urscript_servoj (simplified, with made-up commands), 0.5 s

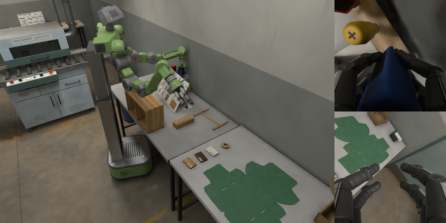R joints 60 35 49 59 34 -108 75, 425 -790 537, 40 -71 -57, -35 -70 62, 35, tips 19 -25 146, 18 26 147, -18 25 147, -18 -25 146. L joints 7 38 27 36 47 -128 -157, 648 265 171, -3 -2 -100, 96 -27 -3, 19, tips 23 16 144, 18 -19 145, -18 -14 144, -18 16 144. Torso joints 748. Base. Camera 150 -1752 1211, 13 80 -59, 98 -19 -4
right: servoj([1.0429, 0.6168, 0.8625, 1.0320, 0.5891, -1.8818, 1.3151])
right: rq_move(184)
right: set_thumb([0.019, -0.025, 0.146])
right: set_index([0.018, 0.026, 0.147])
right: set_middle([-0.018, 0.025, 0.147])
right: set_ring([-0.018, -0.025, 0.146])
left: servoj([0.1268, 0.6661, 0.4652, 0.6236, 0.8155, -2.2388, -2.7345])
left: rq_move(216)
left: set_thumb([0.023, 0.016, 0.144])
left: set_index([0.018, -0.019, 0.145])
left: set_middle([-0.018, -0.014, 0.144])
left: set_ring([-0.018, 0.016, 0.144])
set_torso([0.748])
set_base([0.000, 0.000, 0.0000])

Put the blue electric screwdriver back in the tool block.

right: servoj([1.0435, 0.6161, 0.8637, 1.0329, 0.5900, -1.8829, 1.3155])
left: servoj([0.1275, 0.6736, 0.4101, 0.6277, 0.7699, -2.1683, -2.7795])
left: rq_move(246)
left: set_thumb([0.020, -0.011, 0.129])
left: set_index([0.016, 0.021, 0.121])
left: set_middle([-0.021, 0.023, 0.118])
left: set_ring([-0.021, -0.022, 0.120])
set_base([0.000, 0.000, 0.0002])
